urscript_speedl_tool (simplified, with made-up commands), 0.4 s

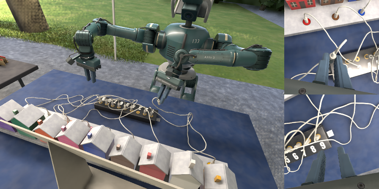R -234 426 649, 0 100 2, -89 -1 45, 24. L 112 428 514, -33 87 -38, -75 0 66, 11. Base. Camera 597, 4 62 79, 100 -7 0

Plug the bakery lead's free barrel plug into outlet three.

right: speedl(in_tool([0.000, 0.000, 0.000, 0.00, 0.00, 0.00]), a=5)
right: rq_move(200)
left: speedl(in_tool([-0.002, 0.209, 0.071, 0.27, 0.56, -0.32]), a=5)
left: rq_move(255)
set_base([0.000, 0.000, 0.000])
